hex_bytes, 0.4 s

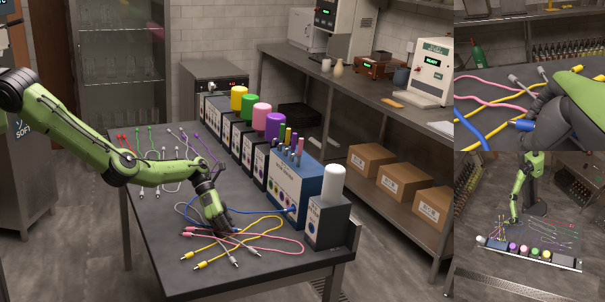R 45 828 1189, 59 81 -3, -5 0 -100, 11, tips 15 28 124, 15 64 125, 6 44 74, -10 40 66. Base. Camera 845, 2 42 91, 100 -4 0

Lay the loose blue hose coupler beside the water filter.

800800800800800800FE380183F8008237797F7800800800800800800800800800
